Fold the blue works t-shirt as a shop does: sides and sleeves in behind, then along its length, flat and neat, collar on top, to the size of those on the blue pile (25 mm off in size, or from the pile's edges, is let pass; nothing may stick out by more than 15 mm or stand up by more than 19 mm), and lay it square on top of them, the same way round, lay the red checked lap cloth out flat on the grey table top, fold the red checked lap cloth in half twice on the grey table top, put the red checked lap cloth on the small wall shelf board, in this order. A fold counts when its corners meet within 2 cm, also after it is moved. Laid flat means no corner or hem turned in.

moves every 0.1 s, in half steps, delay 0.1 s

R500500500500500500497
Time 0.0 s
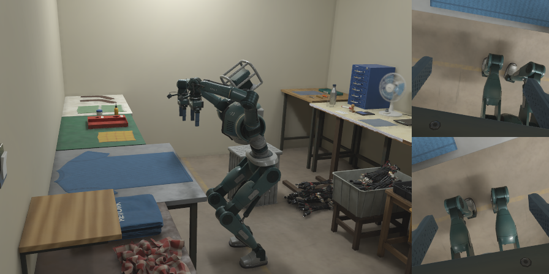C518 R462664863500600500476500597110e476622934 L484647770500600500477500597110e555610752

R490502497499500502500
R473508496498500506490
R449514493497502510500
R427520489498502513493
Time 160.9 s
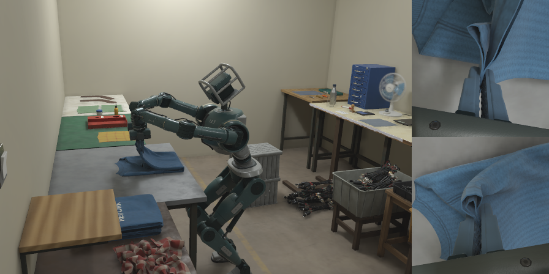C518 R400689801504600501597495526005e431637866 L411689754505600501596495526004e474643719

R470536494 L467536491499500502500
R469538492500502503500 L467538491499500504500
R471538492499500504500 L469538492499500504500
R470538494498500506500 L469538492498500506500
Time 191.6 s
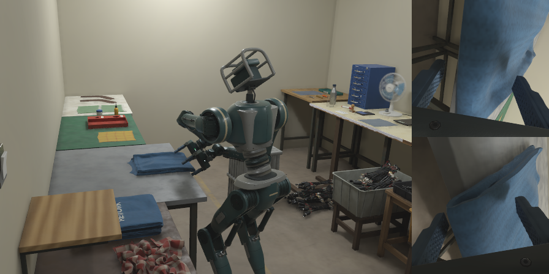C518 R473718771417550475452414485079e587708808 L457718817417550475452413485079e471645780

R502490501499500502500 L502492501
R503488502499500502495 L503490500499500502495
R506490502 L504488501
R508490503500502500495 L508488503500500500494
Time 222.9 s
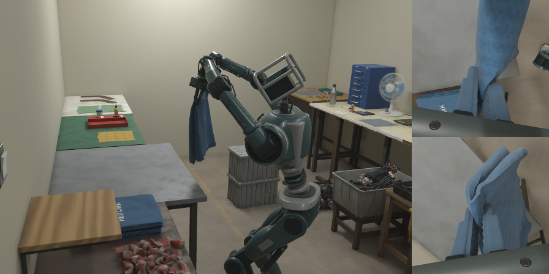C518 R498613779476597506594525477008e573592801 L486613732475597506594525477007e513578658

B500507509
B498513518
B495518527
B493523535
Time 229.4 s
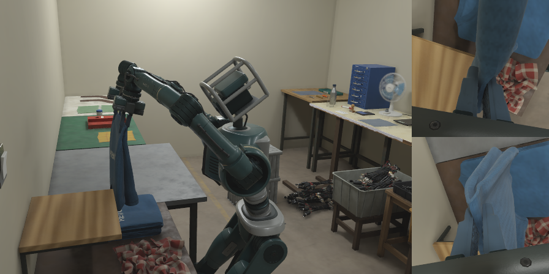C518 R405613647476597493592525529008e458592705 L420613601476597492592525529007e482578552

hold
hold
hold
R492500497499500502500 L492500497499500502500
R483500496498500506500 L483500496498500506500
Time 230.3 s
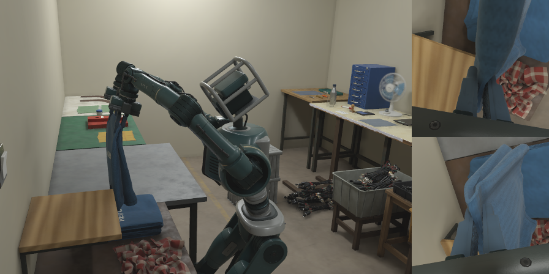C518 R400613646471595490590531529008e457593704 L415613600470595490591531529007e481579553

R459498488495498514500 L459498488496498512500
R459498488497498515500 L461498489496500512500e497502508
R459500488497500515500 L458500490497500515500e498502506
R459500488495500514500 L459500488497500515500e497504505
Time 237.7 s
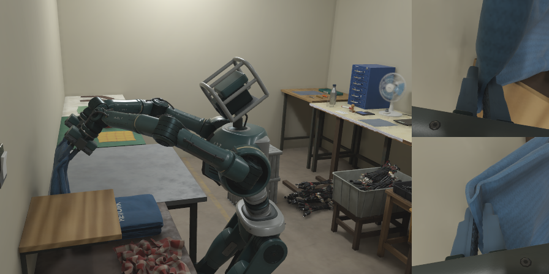C518 R354636626435573479570568523008e444609687 L369637580436574479570568523007e468596552

R524500507500500497500 L524500507e512482494
R523500509 L523498509
R523498509 L523498509501500498500
R524500507501500498500 L524500507
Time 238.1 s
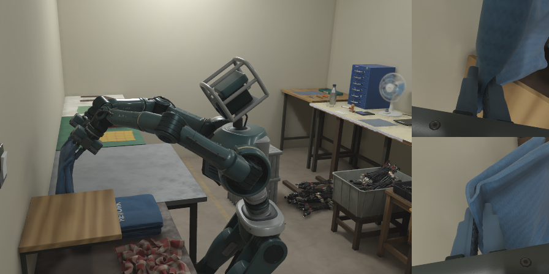C518 R359636627437574479571567523008e445608692 L374636581436574480570567523007e471592550

R524502507 L525500506
R524500507501500498500 L524500507501500498500
R524500507500500497500 L524502507500500497500
R524502507 L524502507500500497500
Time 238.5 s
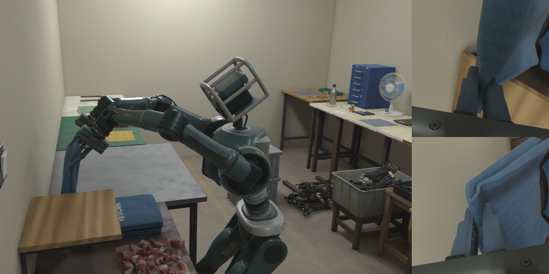C518 R364636629437575480572566523008e447607696 L379636583437575480571566523007e473590548

R523502509501500498500 L524502507
R524502507 L524502507501500498500
R523506506501500498500 L523506506e510488497
R520512507 L521512508501500498500e508488499
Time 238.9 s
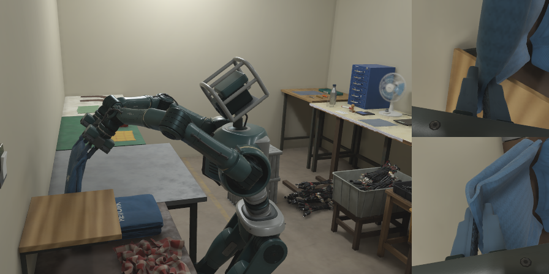C518 R370637631438576480572565523008e448606700 L385637585438576480572565523007e474588547

R520514507500500497500 L520514507
R520516507 L521516505
R520516507501500498500 L519514504501500498500
R520514507501500498500 L518514506
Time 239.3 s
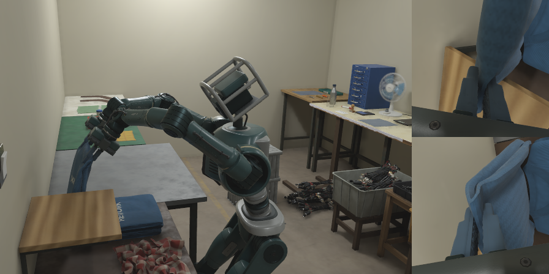C518 R374640632440577480573564524008e449606704 L389640586439577481573564524007e476586546

R517510504 L515512506500500497500
R510506503 L512508504
R503504502
hold
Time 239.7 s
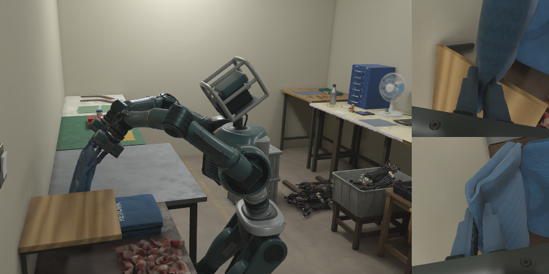C518 R377642633440578481574563524008e450607706 L392643587440578481574563524007e476586545

R500500500
hold
hold
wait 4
R506500502 L506500502
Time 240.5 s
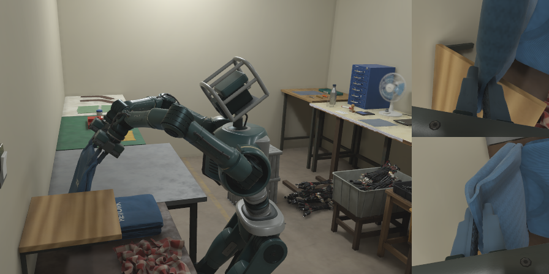C518 R377643633440578481574563524008e450607707 L393643587440578481574563524007e476586545

R512500504 L512502504
R518500506 L518500506
R524502507 L523502506500498503500
R527502510 L526502509
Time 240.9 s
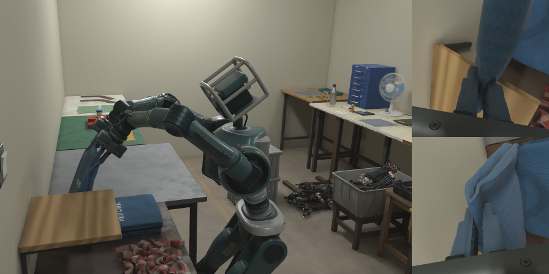C518 R381643634440578481574563524008e452607709 L396643589440577481574563524007e478585545

R527502510 L526502509e513486502
R526502509499500502500 L526502509
R527502507 L527504507
R527502507 L527502507499500502500
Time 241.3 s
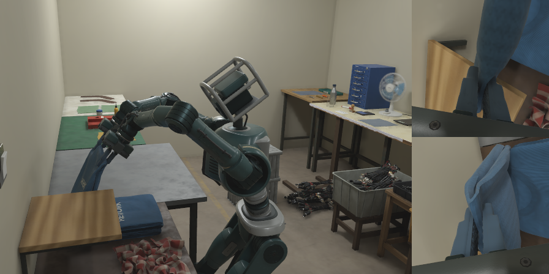C518 R386643636439577480573564524008e453607712 L401644590439577480573564524007e480583545

R526502509e514494518 L527502507
R526504509500500503500 L526504509
R526508509 L524508507
R524512507499500502500 L523512506500500503500
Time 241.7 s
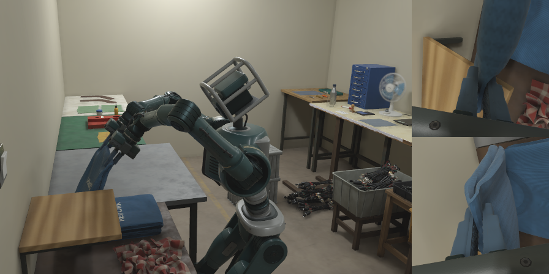C518 R392644638438576480573565524008e456607716 L407645592439577480573564524007e482581545

R521514508 L523514506
R521516508499498502500 L521514508498500503500
R523516506 L521514508e506490512
R523514506500500503500 L521516508499500502500
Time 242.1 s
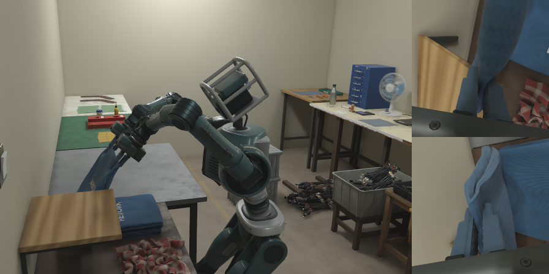C518 R397648640438576479572566523008e458608720 L412648594437575479571566523007e483580545

R521514508499500504500 L523514506500500503500
R521514508 L523514506500500503500
R521514508499500502500 L523514506499500502500
R518512506 L518512506499500502500
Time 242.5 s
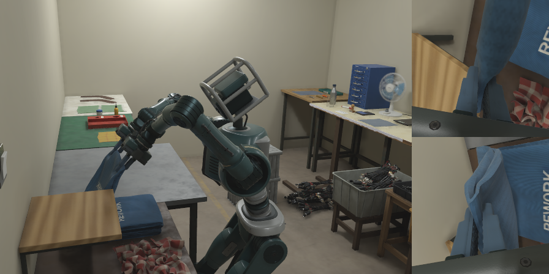C518 R402651641436574479570567523008e460610723 L417651595436574479570567523007e484579546

R512508504499500502500 L510508503
R504504501 L506504502499500502500
hold
R500500500
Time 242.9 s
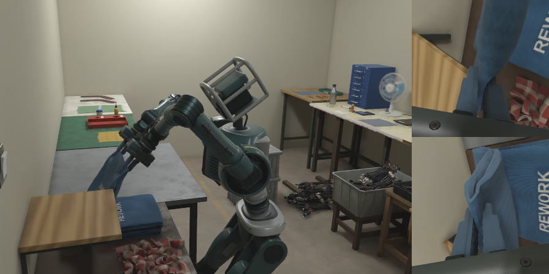C518 R404652642436573478570568523008e461611725 L419652596435573479570568523007e484578548

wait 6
R498500499 L498500499 B499500500
R496500499 L496500499 B498499500
R494500498 L494500498 B496499501
R491500499 L491500499 B495498502
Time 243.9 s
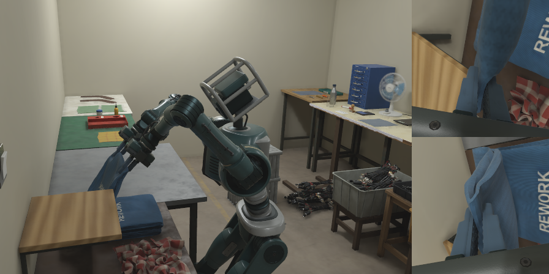C518 R404652642436573479570568523008e461611725 L419652596435573479570568523007e484578548

R491498496 L488498496 B494498502
R488498496502502501500 L485498497500502500500 B493498501
R485500497 L483500496 B492497502
R483500496 L482500494 B491497503
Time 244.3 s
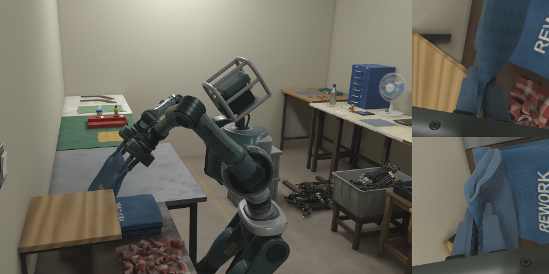C518 R404652642436573479570568523008e462611724 L418652596435573479570568523007e486579548

R482498494 L479498495 B489496503
R480498493499502502500 L477498494502502501500e496502499 B488496502
R479498495 L477498494 B488496503
R477500494 L476500493 B487496503
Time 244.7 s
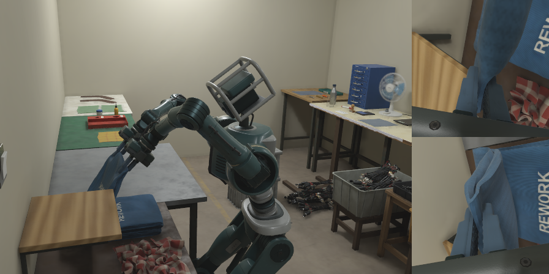C518 R404652642435573479569568523008e464611724 L418652596435573479570568523007e490581550

R474502491 L473502493 B486495504
R474500491500502500500e492494484 L473498493499502502500 B485495504
R473498493 L470498494 B485495504
R473498493 L470500491500502500500 B485495504
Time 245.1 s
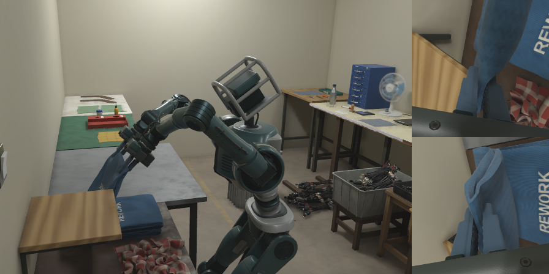C518 R404652642435573479570568523008e466610723 L419652596435573479569568523007e494582551

R471500492500502500500 L469500492 B485494504
R471498492 L469498492500502500500 B484494504
R471498492 L470498494 B484495504
R473500493499502502500 L471498492 B484495504
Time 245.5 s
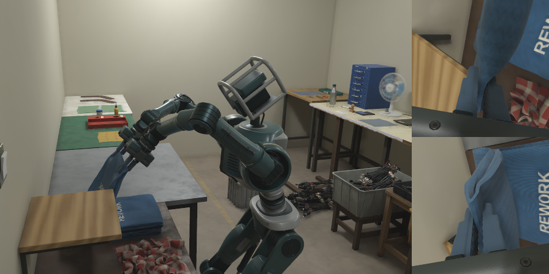C518 R403652642436574479570568523008e469610722 L418652596435573479570568523007e499585554

R474500491 L470500491500502500500e492508504 B485495504
R473500493 L470500491 B485495503
R473500493500502500500 L471500492 B485495503
R476500493 L473500493500502503500 B486495504
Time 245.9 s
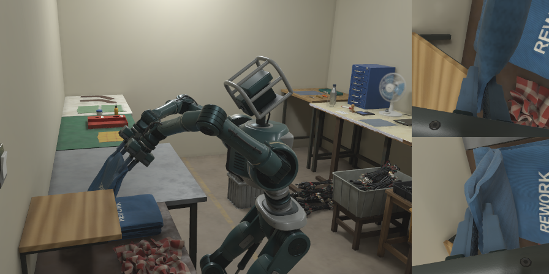C518 R403652642435573479570568523008e472611721 L418652596435573479570568523007e504588557

R476498493 L475498494 B487495504
R476500493 L475500494500502500500 B487496503
R479500495499502502500 L476500495 B488496503
R482498494 L479498495 B489496503
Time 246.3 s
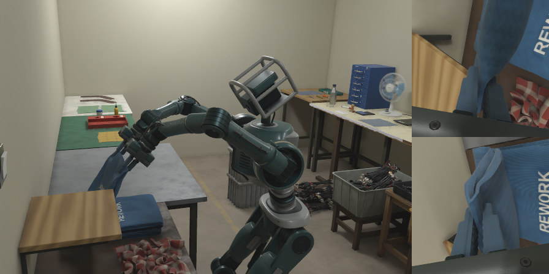C518 R403652642436573479570568523008e475612719 L418653596435573479570568523007e508591561

R482498494 L482498494 B490496503
R483500496 L482500494 B491497502
R488500496 L483500496500502500500 B492498502
R488500496500502500500 L487500498 B493498501
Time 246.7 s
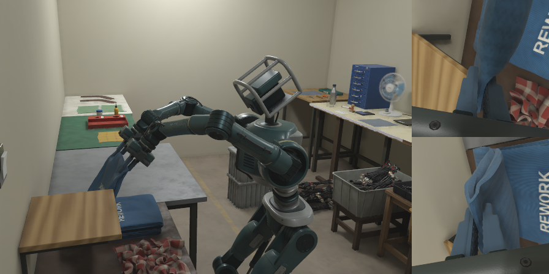C518 R403652642435573478570568523008e477612718 L418652596435573479569568523007e510593562

R491500496 L490500497 B495498501
R493498500 L494498498 B496498501
R496500499 L496500499
R498500499 B499500501
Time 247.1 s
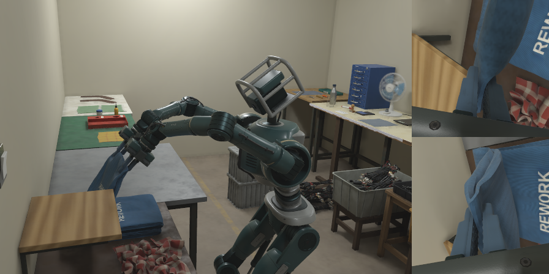C518 R403652642435573479570568522008e478612718 L418652596435573479570568523007e512594564

L498500499
hold
hold
hold
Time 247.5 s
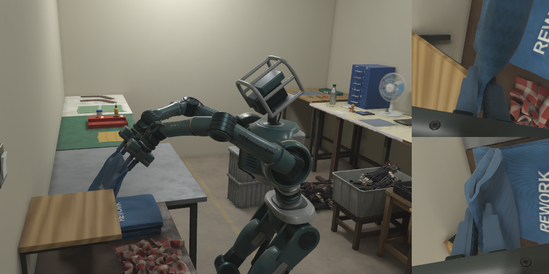C518 R403652642435573479570568522008e478612717 L418653596435573479570568523007e512595564

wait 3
R500498500e500504500 Le502504501
Re501508498 L500498500e503510500
Re502512497 Le504514501
Re504514498 Le506516502
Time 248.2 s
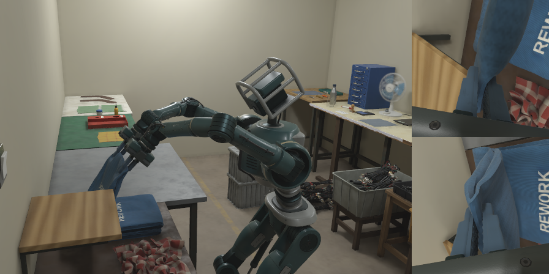C518 R403652642435573479570568523008e478613717 L418653596435573479570568523007e512596564

Re504518498 Le506522502
Re503522495 Le506526502
Re503524495 Le508528503
Re505526493 Le508528503
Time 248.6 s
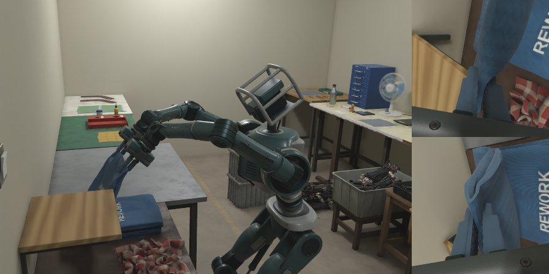C518 R403652642435573479570568522008e479617716 L418653596435573479570568523007e514600564

Re505526493 Le507530505
Re505524493 Le507530505
Re505524493 Le505530506
Re503524492 Le504530505
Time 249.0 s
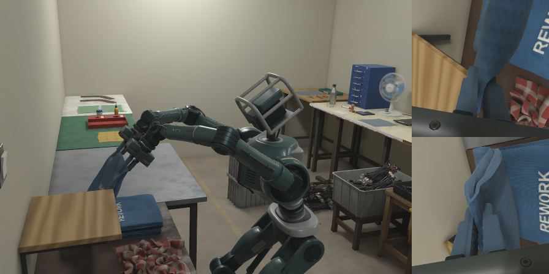C518 R403652642435573479570568522008e480623715 L418652596435573479570568523007e515607565

Re503522492 Le504528505
R500500500e502518494 L500500500e504522505
Re502516494 Le504518505
L502500501
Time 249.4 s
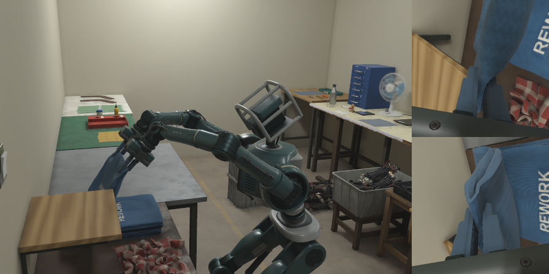C518 R404652642435573479570568523008e480628713 L418652596435573479570568523007e516613566

Re501508498 Le500510503
L500500500
R500502500
hold
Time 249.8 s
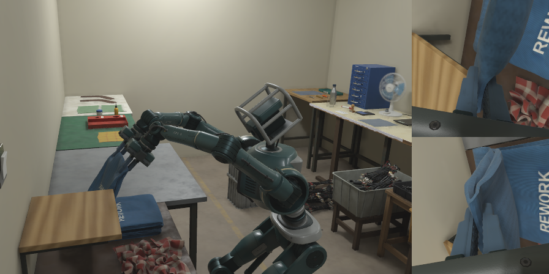C518 R403652642435573479570568522008e481630713 L418652596435573479570568523007e516615566

hold
hold
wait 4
R504504501 L504504501
R509508501499500502500 L509508501499500502500
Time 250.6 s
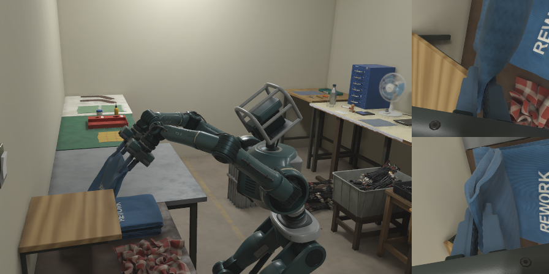C518 R403652642435573479570568522008e481630713 L418652596435573479570568523007e516615566

R514514505499500504500 L513514502499500504500
R517518507499500504500 L518518506499500504500
R520520507499500504500 L521520505498500503500
R521522505499500504500 L521520505498500503500
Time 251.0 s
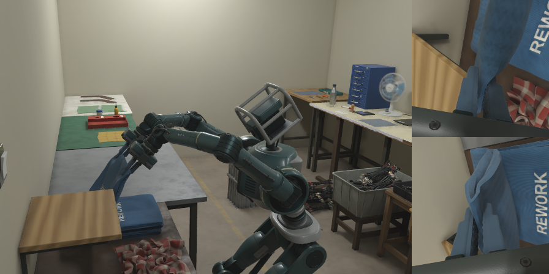C518 R406655643434572478568570522008e481630717 L421655597434572479568570522007e518614564

R521522505498500503500 L519520504498500506500
R520520507498500503500 L519520504
R520520507499500504500 L521520505499500504500
R521520505499500504500 L521520505499500504500
